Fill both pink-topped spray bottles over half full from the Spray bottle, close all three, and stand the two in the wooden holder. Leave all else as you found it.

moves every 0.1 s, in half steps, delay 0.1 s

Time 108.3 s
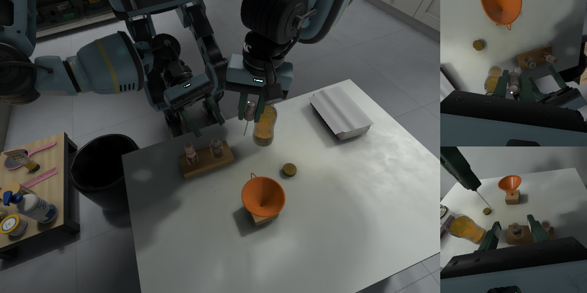C554 R486606339546558433417500444056e393559341 L511597334483598496404484522023e564556399

R514440485525500517500 L594524489497518518500
R507460490519500512500 L594524489497518518500
R502480494511500506500 L596526490497518518500
L596524490497518518500
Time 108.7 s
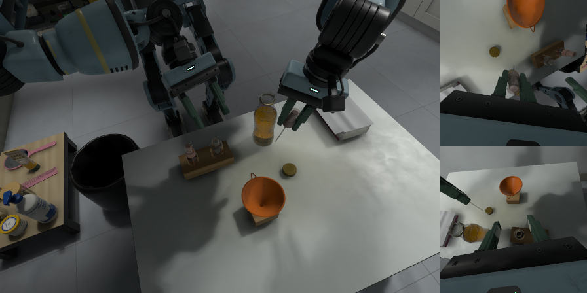C554 R488596336540571442418500443056e396550336 L532602332469595497411472535023e572556407

L596524490499518517500
L594522489499518517500
L590520491499518517500
L584516491499516514500
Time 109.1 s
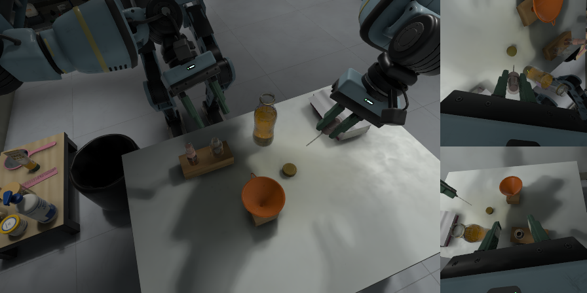C554 R488596336540571442418500443056e396550336 L553607330456590502421460546023e573555406

L569512492500514513500
L549510495501510508500
L527506498500506503500
L511502498
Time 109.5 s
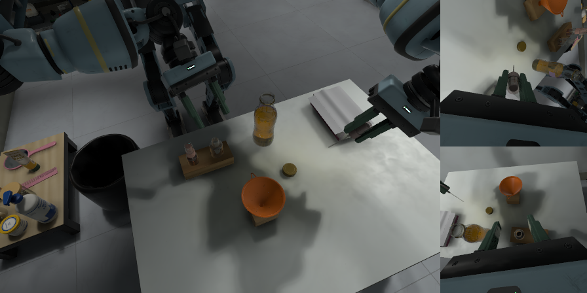C554 R488596336540571442418500443056e396550336 L564609329450586506428455552023e569551400

hold
hold
R510506487500500500540
R519512472500500500540
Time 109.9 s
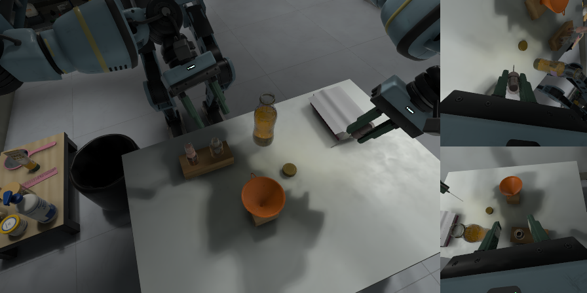C554 R489597335540571442418500443059e396550336 L564609329450587506428455552023e568550398

R531522453500500500540
R540528437500500500531
R546532427
R548534424
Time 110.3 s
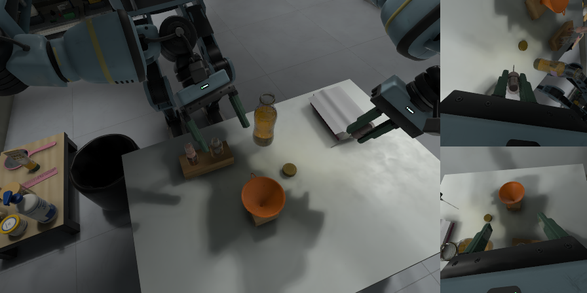C554 R497602323540571442417500444096e401550337 L564609329450587506428455552023e568550398

R547534425
R543530430
R534522445
R524516465
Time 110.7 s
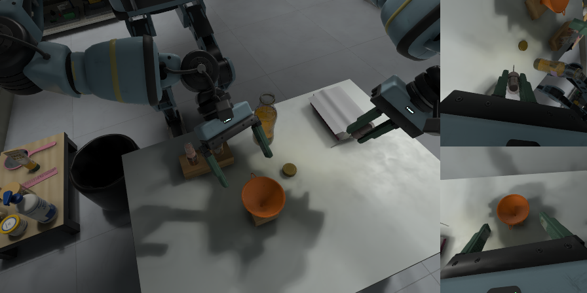C554 R506609308540571442417500444105e409552338 L564609329450587506428455552023e568550398

R512508481
hold
hold
hold
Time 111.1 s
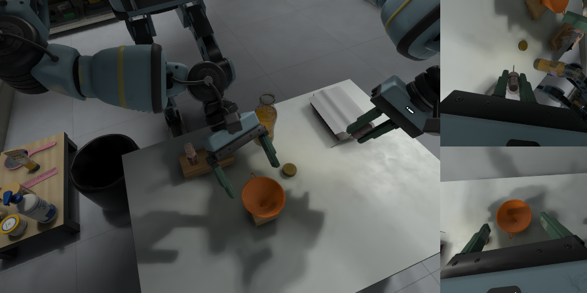C554 R508610306540571442418500443105e411552339 L564609329450587506428455552023e568550398

R506510492
R514522485
R520534477
R522538471
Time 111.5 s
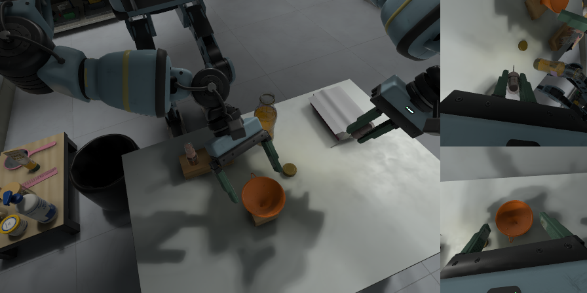C554 R510614303540571442417500443105e414554340 L564609329450587506428455552023e568550398

R518534473
R512524481
R506510489
hold
